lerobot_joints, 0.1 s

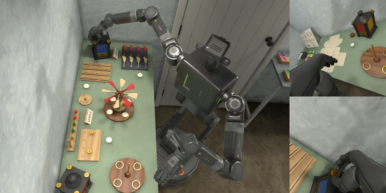R joints 71 113 -98 68 112 -32 -7, 159 -826 178, -1 0 -100, 71 -71 0, 15, tips 15 32 123, 24 63 125, 5 60 124, -9 40 59, -21 40 53. L joints 56 40 -37 116 44 -102 45, 483 203 287, 0 0 -100, -100 0 0, 96, tips 15 12 123, 21 -106 124, 4 -106 125, -13 -107 122, -28 -104 102. Torso joints 362. Base. Camera 939 374 1521, -45 -37 -81, -74 67 10
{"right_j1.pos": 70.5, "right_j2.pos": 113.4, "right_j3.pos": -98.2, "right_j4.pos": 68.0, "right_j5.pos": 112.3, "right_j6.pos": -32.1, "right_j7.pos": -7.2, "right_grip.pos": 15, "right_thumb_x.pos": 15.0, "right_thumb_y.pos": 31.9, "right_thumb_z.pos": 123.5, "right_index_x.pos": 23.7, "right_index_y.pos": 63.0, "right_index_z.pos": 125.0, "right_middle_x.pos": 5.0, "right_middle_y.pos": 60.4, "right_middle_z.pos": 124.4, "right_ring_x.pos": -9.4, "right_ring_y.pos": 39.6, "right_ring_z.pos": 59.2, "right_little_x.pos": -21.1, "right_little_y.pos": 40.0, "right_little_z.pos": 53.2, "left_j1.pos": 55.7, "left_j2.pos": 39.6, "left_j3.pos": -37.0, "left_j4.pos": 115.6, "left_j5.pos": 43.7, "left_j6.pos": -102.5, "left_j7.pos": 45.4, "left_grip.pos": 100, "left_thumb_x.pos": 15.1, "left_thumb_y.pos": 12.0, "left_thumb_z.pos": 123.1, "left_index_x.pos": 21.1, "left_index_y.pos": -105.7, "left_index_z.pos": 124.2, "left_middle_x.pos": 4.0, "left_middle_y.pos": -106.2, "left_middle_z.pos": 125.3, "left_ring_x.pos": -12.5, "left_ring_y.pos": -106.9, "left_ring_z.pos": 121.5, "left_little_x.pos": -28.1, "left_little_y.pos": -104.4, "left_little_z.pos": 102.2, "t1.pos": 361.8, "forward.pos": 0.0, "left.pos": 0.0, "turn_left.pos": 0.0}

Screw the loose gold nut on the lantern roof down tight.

{"right_j1.pos": 52.7, "right_j2.pos": 113.5, "right_j3.pos": -90.3, "right_j4.pos": 73.9, "right_j5.pos": 96.8, "right_j6.pos": -27.0, "right_j7.pos": 28.7, "right_grip.pos": 0, "right_thumb_x.pos": 17.0, "right_thumb_y.pos": 44.9, "right_thumb_z.pos": 119.5, "right_index_x.pos": 22.7, "right_index_y.pos": 55.0, "right_index_z.pos": 123.0, "right_middle_x.pos": 6.0, "right_middle_y.pos": 54.4, "right_middle_z.pos": 122.4, "right_ring_x.pos": -10.4, "right_ring_y.pos": 40.6, "right_ring_z.pos": 57.2, "right_little_x.pos": -21.1, "right_little_y.pos": 41.0, "right_little_z.pos": 51.2, "left_j1.pos": 55.7, "left_j2.pos": 39.6, "left_j3.pos": -37.0, "left_j4.pos": 115.7, "left_j5.pos": 43.7, "left_j6.pos": -102.5, "left_j7.pos": 45.4, "left_grip.pos": 100, "left_thumb_x.pos": 15.1, "left_thumb_y.pos": 12.0, "left_thumb_z.pos": 123.1, "left_index_x.pos": 21.1, "left_index_y.pos": -105.7, "left_index_z.pos": 124.2, "left_middle_x.pos": 4.0, "left_middle_y.pos": -106.2, "left_middle_z.pos": 125.3, "left_ring_x.pos": -12.5, "left_ring_y.pos": -106.9, "left_ring_z.pos": 121.5, "left_little_x.pos": -28.1, "left_little_y.pos": -104.4, "left_little_z.pos": 102.2, "t1.pos": 361.8, "forward.pos": 0.1, "left.pos": 0.1, "turn_left.pos": 0.0}
